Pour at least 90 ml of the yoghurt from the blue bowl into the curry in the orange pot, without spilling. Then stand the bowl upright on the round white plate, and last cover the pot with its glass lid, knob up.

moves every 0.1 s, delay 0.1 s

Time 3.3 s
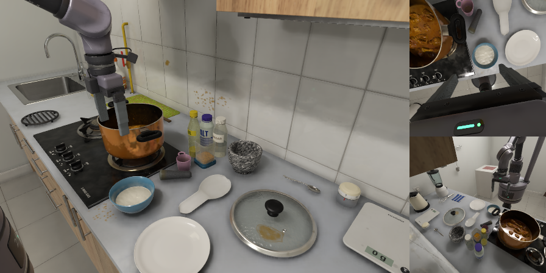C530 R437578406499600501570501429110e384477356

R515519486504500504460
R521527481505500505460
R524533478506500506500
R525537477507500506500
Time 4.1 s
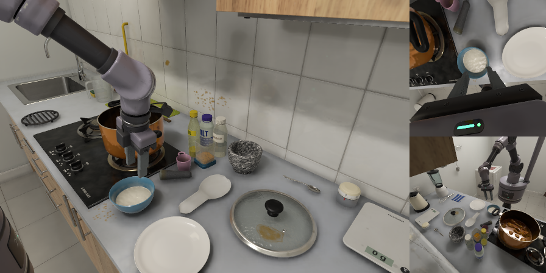C530 R454605390483597516568524431048e406488354

R509541492
R504534497501500500500
R500523500
R500514501
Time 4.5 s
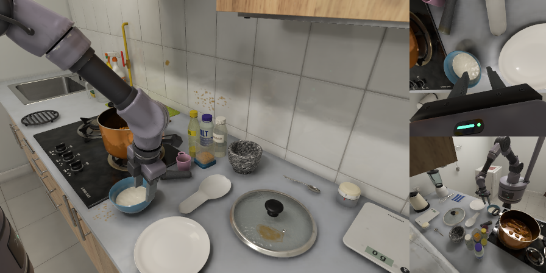C530 R457622387480596520567528432048e419499354

hold
R500502500
R500500500
hold
R500501500
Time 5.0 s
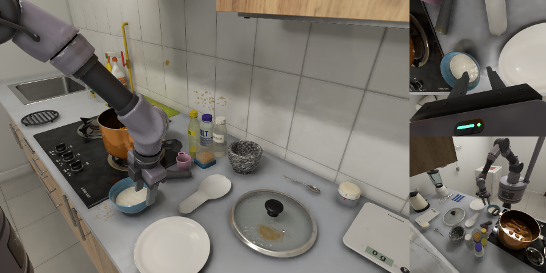C530 R457624387481596520568528432048e419500354

R499507500
R498513500
R497519501
R496522502
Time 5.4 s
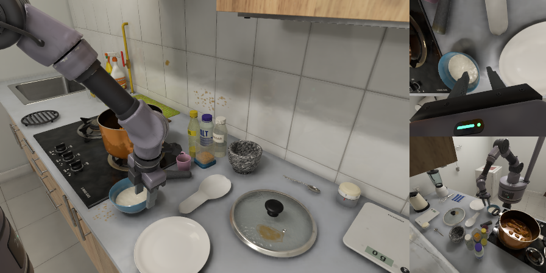C530 R456628387481596520568528432048e420502355

R496518502
R497512502
R499506501
hold
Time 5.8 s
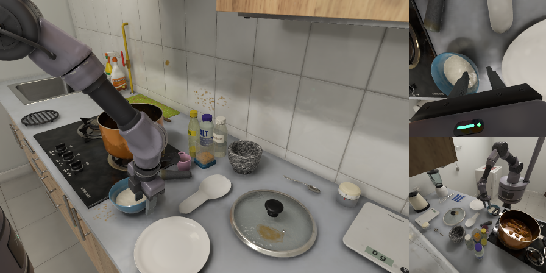C530 R455635388481596519568528432048e423506357

hold
R500500500500500500460
R500500500500500500460
R500500500500500500460
R500500500500500500466
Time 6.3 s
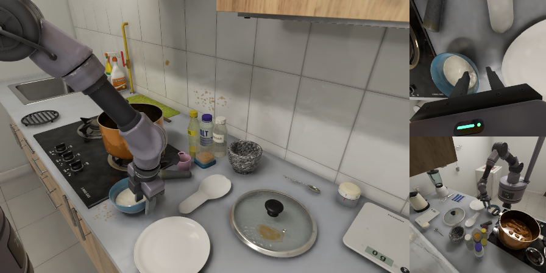C530 R455635388481596520568528432023e423506357

hold
hold
hold
hold
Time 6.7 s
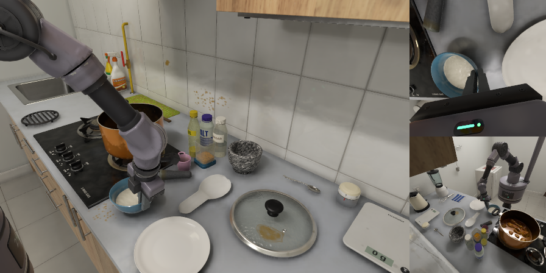C530 R455635388481596520568528432006e423506357

hold
R500496500
R500491500
R500482500
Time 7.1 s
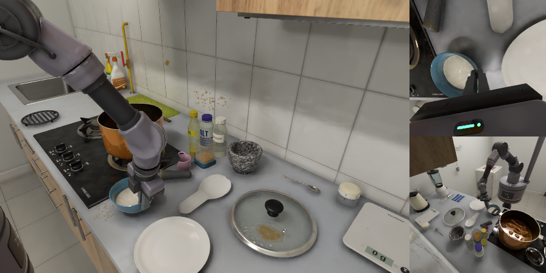C530 R455634388481596519568527431006e423506357

R499473501
R498463501
R497457503
R496455504
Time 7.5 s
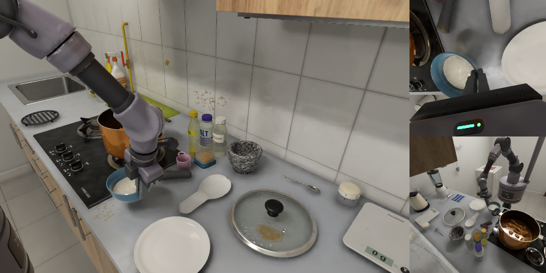C530 R454619389481596519568527432006e416496355

R494455505501501501500
R492455506
R491455507500501501500
R491455508500501501500
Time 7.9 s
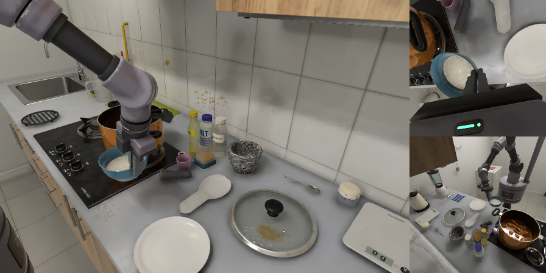C530 R452602390482596519567527431006e408489352

R491457508
R492463506501501501500
R494470505
R496479504
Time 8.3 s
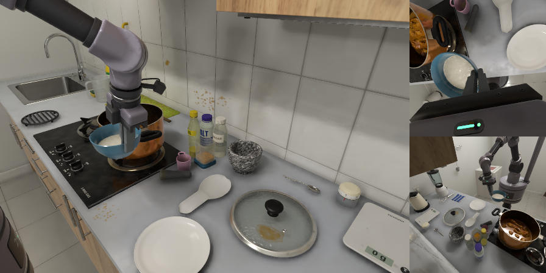C530 R448584393482596519566527430006e397481350

R498487503
hold
R499498501
hold
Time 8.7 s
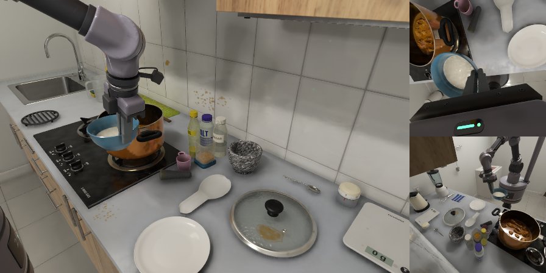C530 R447581394481596519566527430006e396480350

hold
R500499504
R500499510
R499499520
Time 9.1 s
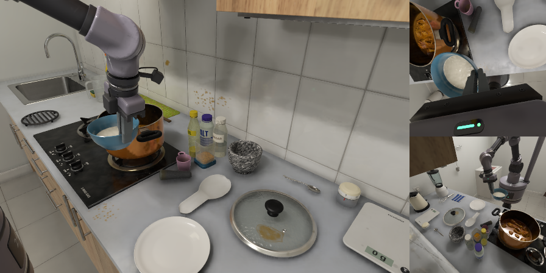C530 R447581396481596519566527430006e396480350

R499499529501501500500
R499499538501501499500
R499499544
R499499547501500499500
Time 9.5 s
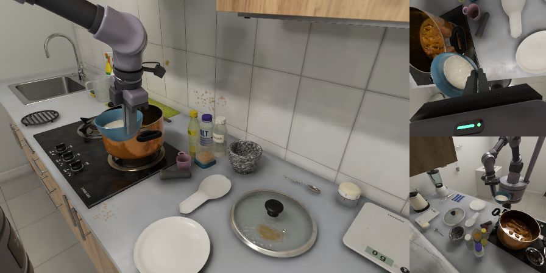C530 R447581412483597519566525429006e398484358

R499499548501501499500
R498498548501501499500
R498499549
R498499549501500499500
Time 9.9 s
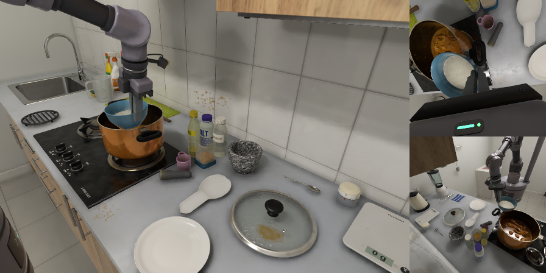C530 R447581430485597518566523428006e400489367

R499499548501500498500
R500498545500501496500
R502498540498501494500
R505497527496500490500
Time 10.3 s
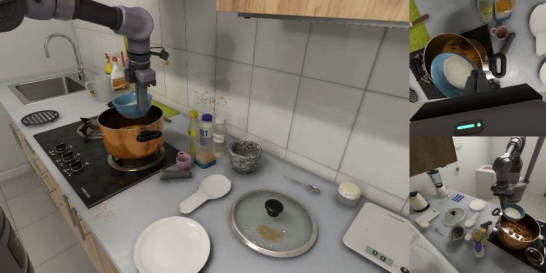C530 R447581450490598516566518427006e401499379

R507496512495500487500
R508494502495500485500
R508494497495499485500
R506494498494499487500
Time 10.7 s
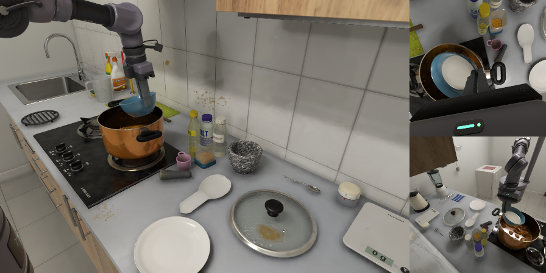C530 R450580455511599507567498426006e398502386

R503494498494500488500
R500494500495500489500
R497493501496499489500
R497493501496500489500
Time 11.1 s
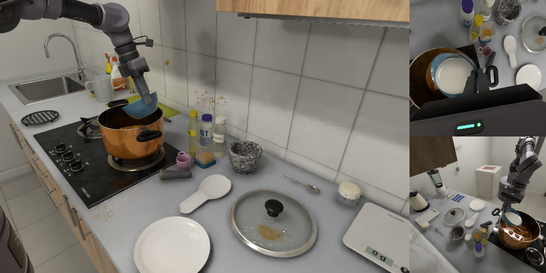C530 R451578454529596498565479427006e392500388

R497493501496500490500
R497494501496500491500
R497494501495500490500
R496494501495500490500
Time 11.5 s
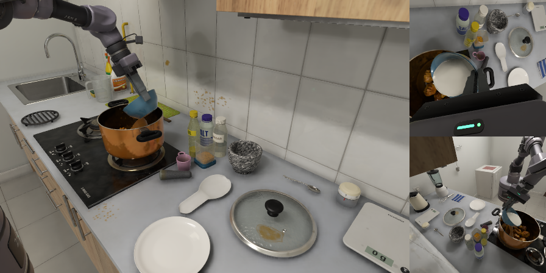C530 R450576455546588490560461430006e385500391

R496494502496500490500
R496493502496499490500
R495493501495500489500
R493493503495500489500
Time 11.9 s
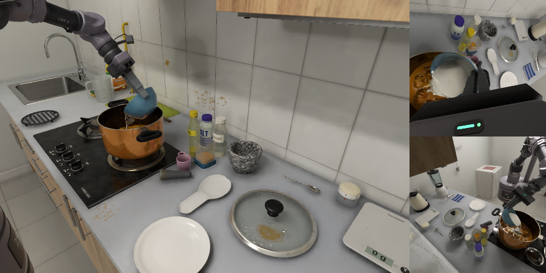C530 R448573456560578484552446433006e380501394

R491494504495500489500
R489494505494500488500
R488494506494500487500
R487494506494500487500
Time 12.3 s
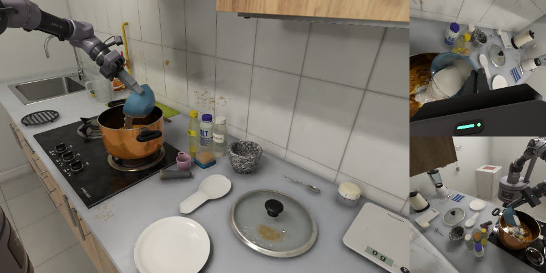C530 R445571457572566478542434438006e376504398

R487494506494500487500
R487494506494500487500
R487494506494500487500
R488495505495500488500
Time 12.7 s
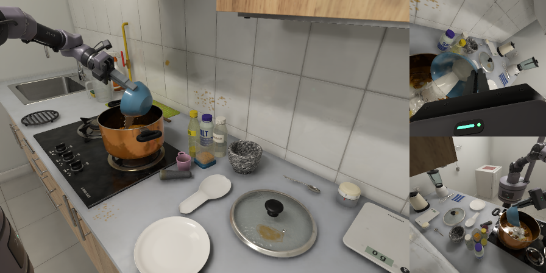C530 R438568460584546472526420446006e369512405

R489495505496500490500
R493496503497500493500
R496498502498500496500
R499499501499500498500
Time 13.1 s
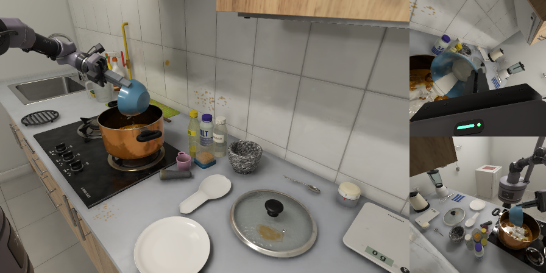C530 R435566462589535470517415450006e366517408

hold
R500500500500500499500
hold
hold
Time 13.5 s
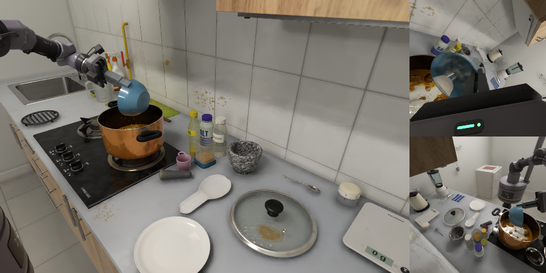C530 R435567462589534470516415450006e366517408

hold
hold
hold
hold
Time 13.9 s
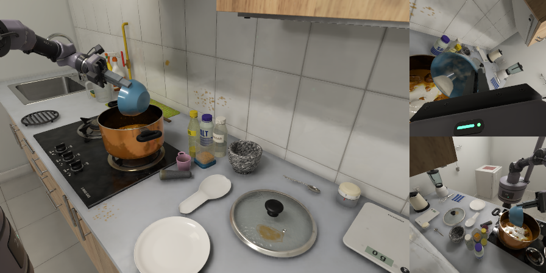C530 R435567462589534470516415450006e366517408

hold
R502500499500500501500
R504501497502500504500
R508503495504500508500
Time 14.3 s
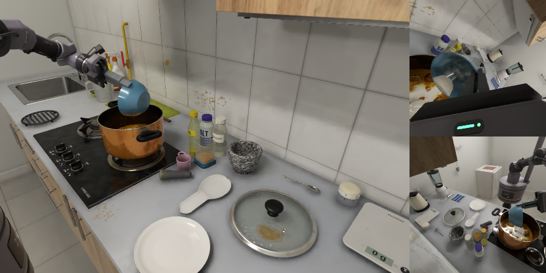C530 R436567462588537470518416450006e367516407

R513505494506500512500
R517508492508500517500
R520509490510500521500
R520509489511500523500
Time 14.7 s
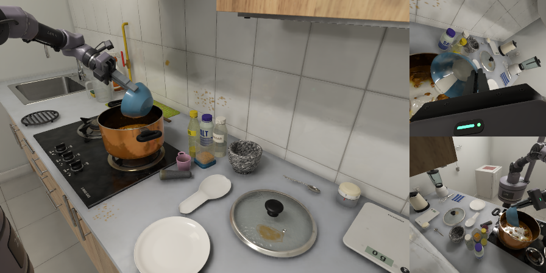C530 R442570459578556474535426442006e371510403

R518509491511500523500
R514510493512500523500
R511510495512500524500
R508509496512500524500
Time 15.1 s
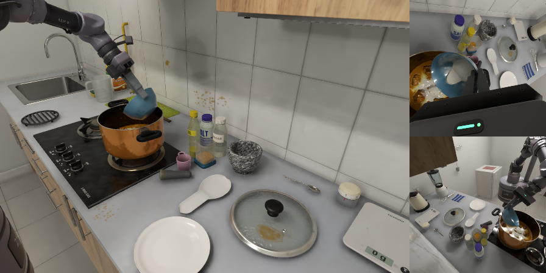C530 R449576455549586488559457431006e384500392

R506508498512500523500
R502507499511500523500
R499505500511500523500
R495503499511501522500
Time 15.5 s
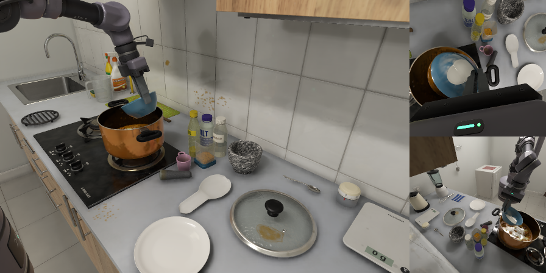C530 R450579455520598502567488427006e392500387

R493500495510501521500
R497498478508501517500
R502497460506501512500
R505496450504501508500
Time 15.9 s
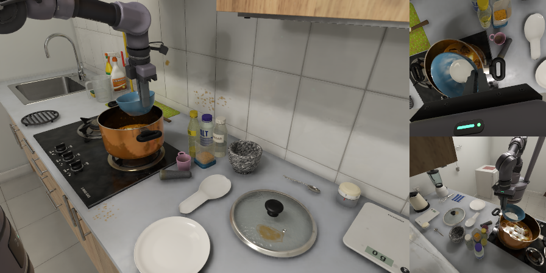C530 R449579446492598517565518427006e401497377

R507497447502501505500
R508499447500502504500
R509499447500502503500
R511501446500501503500
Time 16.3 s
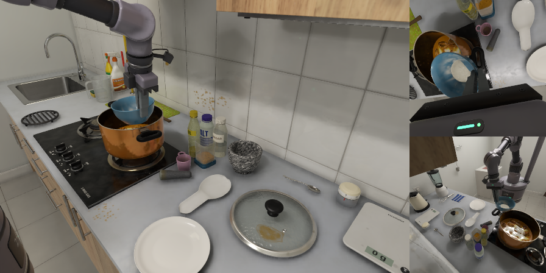C530 R453578426487597520563523426006e401490367

R512505447500501503500
R515509449500502502500
R516512450500502502500
R517516451500501502500
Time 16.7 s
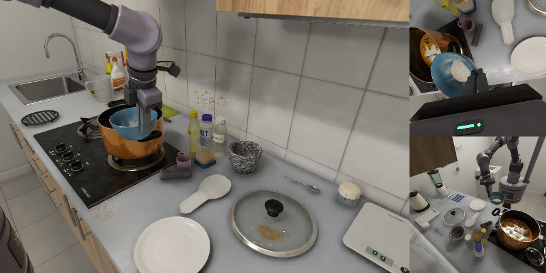C530 R458581404485596522560526425006e402486356

R519519453500501501500
R520523456
R520525457499501501500
R522527458500501501500
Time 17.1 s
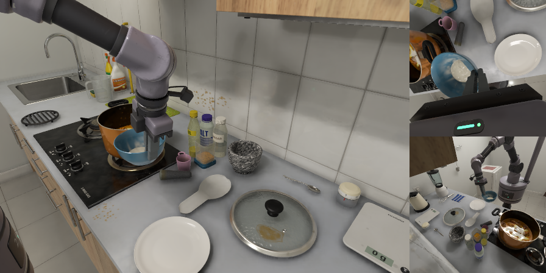C530 R467590384484596522559527424006e409488348

R523528460500502500500
R522528460
R522528460500501500500
R522529460500501500500
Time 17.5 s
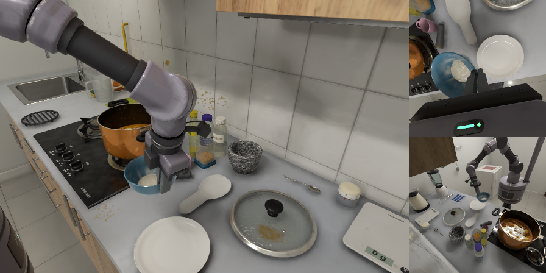C530 R478603364484596523556528422006e421497339

R523529461
R521530464499501500500
R518532467
R513532476500501500500
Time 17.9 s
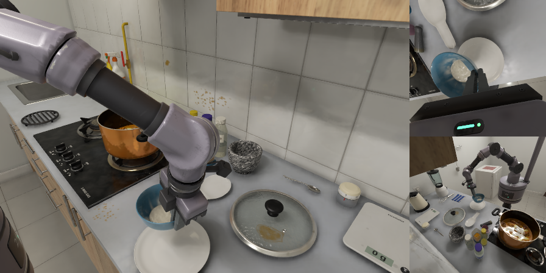C530 R487616348484596522555527421006e430509332

R508529486
R503521494
R500513498
R499506499
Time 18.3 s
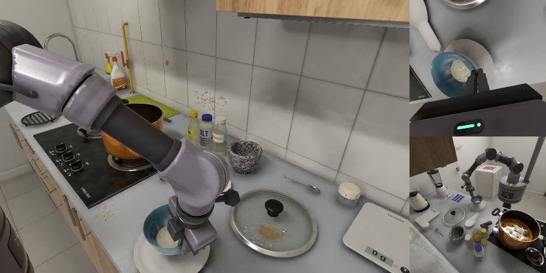C530 R489626345485596522555527421006e434515330

hold
hold
hold
R499504501
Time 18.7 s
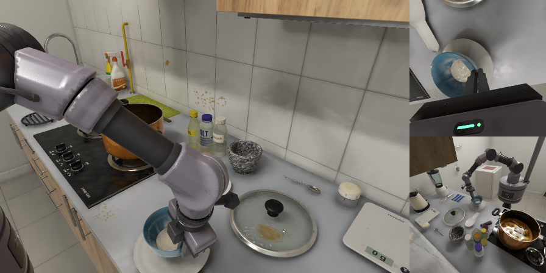C530 R489627344485596522555527421006e434516330

R499509501
R500513500
R500513500
R500510500
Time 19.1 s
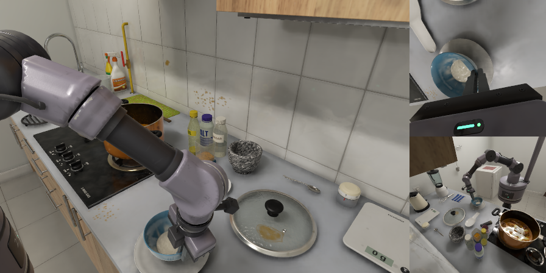C530 R489632345484596522555527421006e436519330

R500506500500500500524
hold
hold
hold
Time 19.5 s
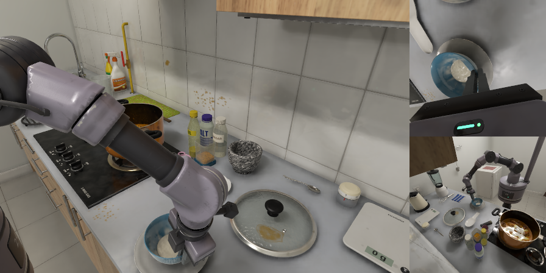C530 R489633345485596522555527421026e436520330

hold
hold
hold
hold
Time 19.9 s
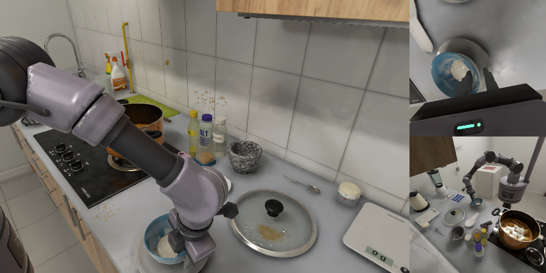C530 R489633345484596522555527421030e436520330

R501494499
R502485498
R503472496
R507463498501501499540
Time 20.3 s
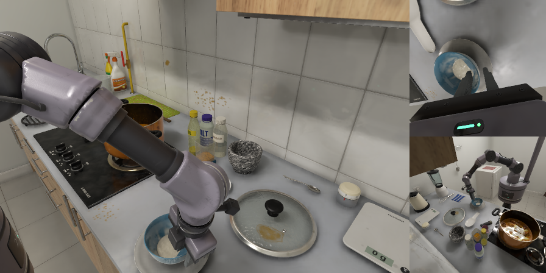C530 R490629344484596522555527421030e435518330

R520466507501504494540
R533476519501507489540
R540487527501508485540
R543493530501509483540
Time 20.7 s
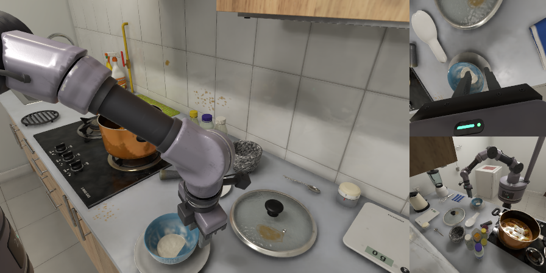C530 R502616350501597524551520417057e432512332

R544495531501510483533
R544496531502510483500
R544496530502509482500
R544495530501509482500
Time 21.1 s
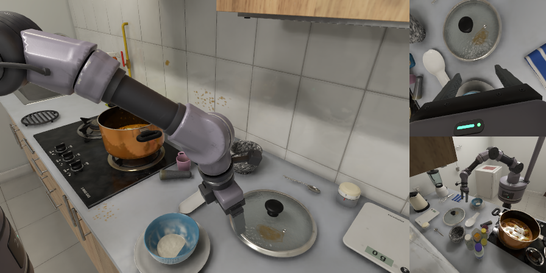C530 R521614363527593524543510410090e432514339

R544495530501510482500
R544496531502510482500
R543502529502509482500
R540511527501508484500
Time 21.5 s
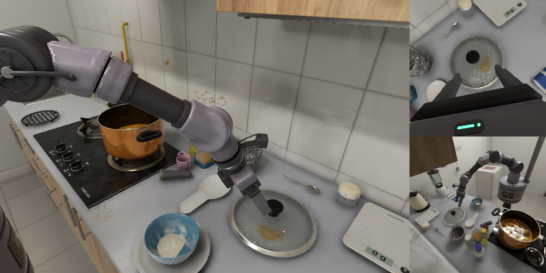C530 R540613376552583519531503405090e435521348

R531519520501506488500
R521524512501503493500
R511521506501501496500
R505514502
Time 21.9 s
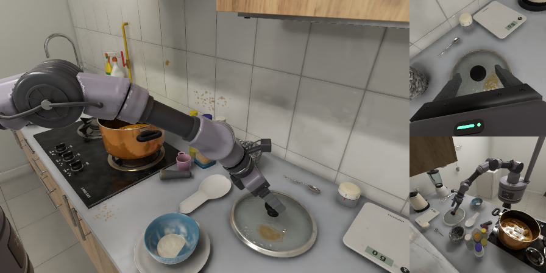C530 R549620382561578517526500403090e438532352

R502507500
hold
hold
hold
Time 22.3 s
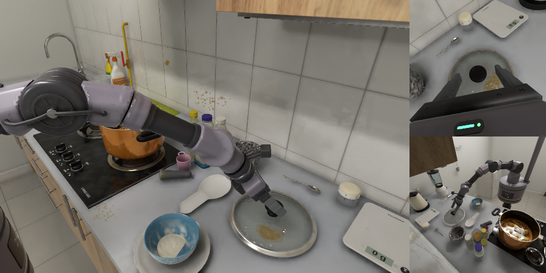C530 R550623382562577517526500403090e438536352

R502504501
R504508502
R506512502
R506514502
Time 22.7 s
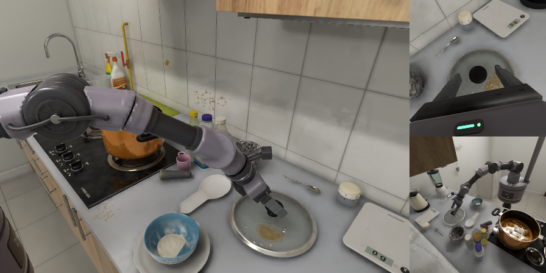C530 R551625382562577517526500403090e439539352

R507515502
R506515503
R505511502
R504507501
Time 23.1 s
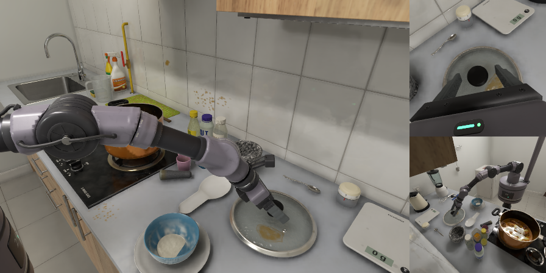C530 R554632383562577517526500403090e440549353

hold
hold
R500500501
R500500501500500500460
